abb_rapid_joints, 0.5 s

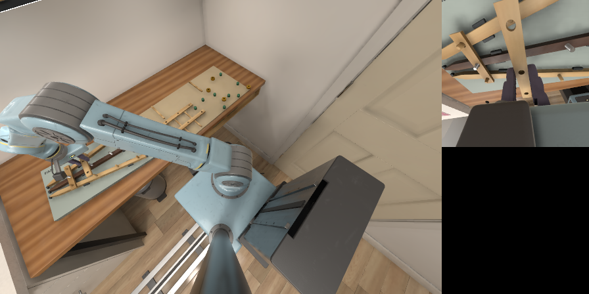R joints -39 52 0 72 -18 66 28, 554 394 965, -1 0 -100, -13 -99 1, 19. Torso joints 580. Base. Camera -17 140 1546, 30 -32 -90, -72 -69 0
MoveAbsJ [-38.5,52.4,0.0,72.0,-17.9,65.9,27.9], vmax, fine, tool0;
g_MoveTo 19.3;
Set_torso [579.6];
Set_base [0.0,0.0,0.0];

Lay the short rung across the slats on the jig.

MoveAbsJ [-38.6,52.8,0.0,72.2,-17.4,64.4,28.7], vmax, fine, tool0;
g_MoveTo 0.0;
